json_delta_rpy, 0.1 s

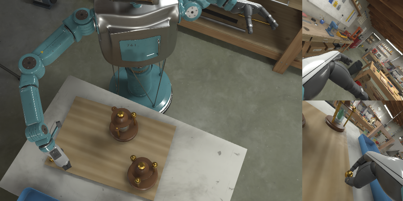R 637 -407 53, 0 0 -100, 88 47 0, 10, tips 15 29 124, 16 65 125, 6 44 73. L 382 423 500, 96 22 -15, 25 -94 23, 96, tips 15 12 123, 21 -106 124, 4 -106 125. Camera 1025 -99 1437, -41 7 -91, 16 99 0

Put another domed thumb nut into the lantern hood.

{"right": {"position": {"x": 0.0, "y": -0.1, "z": 3.3}, "grip": 0.00, "thumb": {"thumb_x": -0.8, "thumb_y": 1.0, "thumb_z": 0.7}, "middle": {"middle_x": 0.0, "middle_y": 0.1, "middle_z": -1.5}}}
